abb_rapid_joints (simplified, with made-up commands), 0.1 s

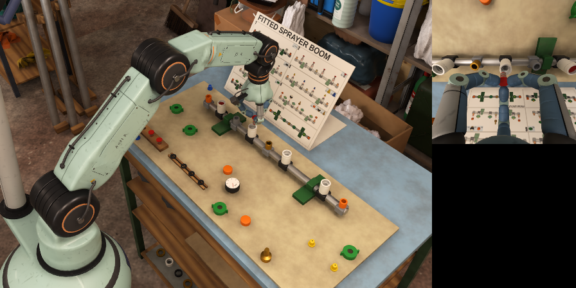R joints -2 39 67 0 67 -57, 603 24 124, 0 0 -100, 51 86 0, 14, tips 0 -16 132, 12 8 133, -12 7 132. Torso joints 280. Base. Camera -193 -727 1104, 46 54 -71, 76 -65 0
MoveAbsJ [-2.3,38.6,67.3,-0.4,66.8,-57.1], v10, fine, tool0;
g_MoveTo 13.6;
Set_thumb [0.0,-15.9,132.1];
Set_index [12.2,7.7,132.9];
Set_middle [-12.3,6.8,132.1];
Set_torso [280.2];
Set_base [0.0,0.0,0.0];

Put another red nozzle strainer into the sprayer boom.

MoveAbsJ [-2.4,38.6,67.8,-0.5,66.2,-57.0], v20, fine, tool0;
g_MoveTo 0.0;
Set_thumb [0.0,-13.5,130.9];
Set_index [9.7,5.9,130.8];
Set_middle [-8.7,4.4,129.6];
